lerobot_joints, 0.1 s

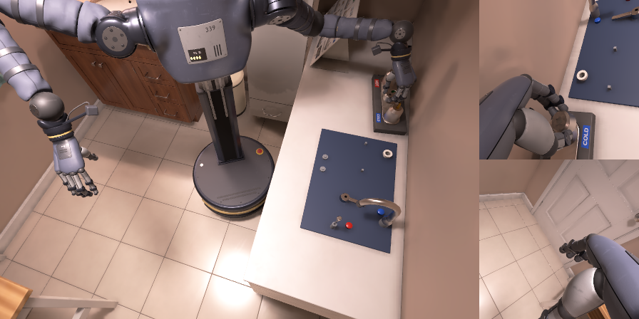R joints 22 123 -52 138 52 -23 61, 351 -409 323, 0 0 -100, 100 0 0, 96, tips 15 -12 123, 21 106 124, 4 106 125, -13 107 122, -28 104 102. L joints -37 32 66 94 72 -75 -38, 208 644 181, -3 -7 -100, -99 -16 4, 24, tips 15 -26 124, 24 -65 125, 5 -66 125, -10 -42 56, -21 -41 51. Torso joints 833. Base. Camera 800 0 1011, -49 3 -87, 21 97 -8
{"right_j1.pos": 22.3, "right_j2.pos": 122.6, "right_j3.pos": -52.0, "right_j4.pos": 137.7, "right_j5.pos": 51.6, "right_j6.pos": -22.7, "right_j7.pos": 61.0, "right_grip.pos": 100, "right_thumb_x.pos": 14.9, "right_thumb_y.pos": -12.1, "right_thumb_z.pos": 123.1, "right_index_x.pos": 21.1, "right_index_y.pos": 105.7, "right_index_z.pos": 124.2, "right_middle_x.pos": 3.9, "right_middle_y.pos": 106.3, "right_middle_z.pos": 125.3, "right_ring_x.pos": -12.5, "right_ring_y.pos": 106.7, "right_ring_z.pos": 121.6, "right_little_x.pos": -28.2, "right_little_y.pos": 104.4, "right_little_z.pos": 102.2, "left_j1.pos": -37.5, "left_j2.pos": 32.4, "left_j3.pos": 65.6, "left_j4.pos": 93.9, "left_j5.pos": 72.1, "left_j6.pos": -75.0, "left_j7.pos": -38.3, "left_grip.pos": 25, "left_thumb_x.pos": 14.9, "left_thumb_y.pos": -26.4, "left_thumb_z.pos": 124.2, "left_index_x.pos": 23.6, "left_index_y.pos": -65.2, "left_index_z.pos": 125.5, "left_middle_x.pos": 5.5, "left_middle_y.pos": -66.3, "left_middle_z.pos": 125.2, "left_ring_x.pos": -10.4, "left_ring_y.pos": -42.0, "left_ring_z.pos": 56.1, "left_little_x.pos": -21.5, "left_little_y.pos": -41.1, "left_little_z.pos": 51.3, "t1.pos": 833.5, "forward.pos": 0.0, "left.pos": 0.0, "turn_left.pos": 0.0}

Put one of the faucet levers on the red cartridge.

{"right_j1.pos": 22.4, "right_j2.pos": 122.5, "right_j3.pos": -52.2, "right_j4.pos": 137.7, "right_j5.pos": 51.4, "right_j6.pos": -22.7, "right_j7.pos": 61.1, "right_grip.pos": 100, "right_thumb_x.pos": 14.9, "right_thumb_y.pos": -12.0, "right_thumb_z.pos": 123.1, "right_index_x.pos": 21.1, "right_index_y.pos": 105.6, "right_index_z.pos": 124.3, "right_middle_x.pos": 3.9, "right_middle_y.pos": 106.3, "right_middle_z.pos": 125.3, "right_ring_x.pos": -12.6, "right_ring_y.pos": 106.7, "right_ring_z.pos": 121.6, "right_little_x.pos": -28.2, "right_little_y.pos": 104.3, "right_little_z.pos": 102.2, "left_j1.pos": -38.2, "left_j2.pos": 30.0, "left_j3.pos": 69.9, "left_j4.pos": 94.1, "left_j5.pos": 68.1, "left_j6.pos": -73.7, "left_j7.pos": -33.3, "left_grip.pos": 10, "left_thumb_x.pos": 17.1, "left_thumb_y.pos": -48.2, "left_thumb_z.pos": 117.3, "left_index_x.pos": 22.0, "left_index_y.pos": -54.1, "left_index_z.pos": 122.6, "left_middle_x.pos": 5.4, "left_middle_y.pos": -56.4, "left_middle_z.pos": 121.3, "left_ring_x.pos": -10.6, "left_ring_y.pos": -42.3, "left_ring_z.pos": 55.6, "left_little_x.pos": -20.8, "left_little_y.pos": -40.5, "left_little_z.pos": 51.8, "t1.pos": 834.1, "forward.pos": 0.0, "left.pos": 0.0, "turn_left.pos": 0.0}
